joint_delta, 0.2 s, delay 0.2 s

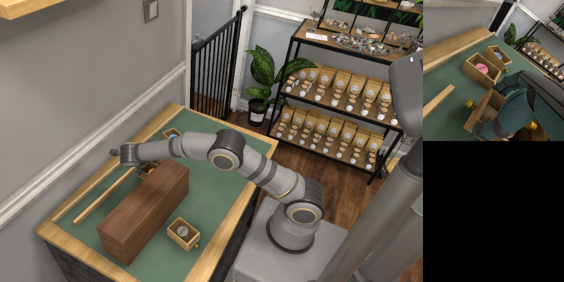R joints -14 53 -5 66 -38 66 126, 610 -11 86, 20 -1 -98, -7 -100 0, 52, tips 12 6 105, 18 71 105, 3 72 106. Torso joints 480. Base. Camera 98 594 939, 29 -68 -68, -89 -45 7

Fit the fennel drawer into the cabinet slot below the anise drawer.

R498491499518499495505485t502523497i499484498m500491499 B500500500
